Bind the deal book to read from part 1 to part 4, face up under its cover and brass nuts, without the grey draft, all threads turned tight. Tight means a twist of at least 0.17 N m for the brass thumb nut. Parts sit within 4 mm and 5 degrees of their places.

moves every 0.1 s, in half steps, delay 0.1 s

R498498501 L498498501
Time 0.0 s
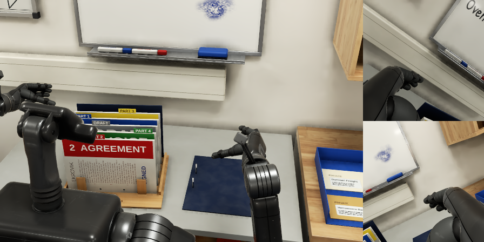C530 R533655494442539572568475569096t515488623i521606624m504606625r487607622l472604602e551720426 L393656566589530533535501406096t515512623i521394624m504394625r487393622l472396602e338716507

Rt500506501i500494501m500494500r500494500l500496502 L478498504
Rt500511501i500489501m500488500r500488500l500491504 L449498509
R498498499t500511501i500488501m500488500r500488500 L427500513
Rt500512500i500488500m500488500r500488500 L419500515
Rt500512500i500489500m500488500r500488500l501495503 L422500516
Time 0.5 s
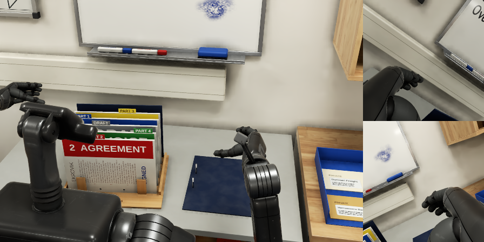C530 R533655494442539572568475569079t515499624i521593626m504594625r488594622l472596606e551720426 L382656568589530533535501406096t515512623i521394624m504394625r487393622l472396602e334716505

Rt500512500i500489500m500488500r500488500l501490503 L424498516
Rt500512500i500489500m500488500r500488500l500485502 L443498511
Rt500511500i500489500m500488500r500488500l500485501 L474498505
Rt500510500i500488500m500488500r500488500l500488500
Rt500509500i500487500m500488500r500488500l500487500
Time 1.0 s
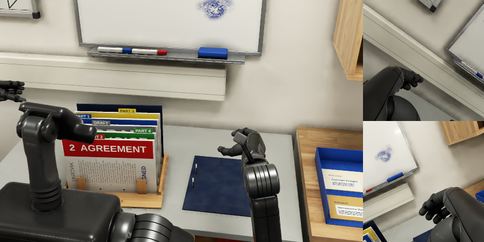C530 R532655494442539572568475569042t515518624i521575626m504575625r488575622l472578609e551720426 L368656571589530533534501406096t515512623i521394624m504394625r487393622l472396602e328715501

Rt500509500i500491500m500489500l500488500
Rt500510500i500493500m500494500r500494500l500495500
Rt500504499i500496499m500498499l500497500
R499496498t502517495i500489497m500494498r500498500
Rt500501500i500499500m500499500l500498500
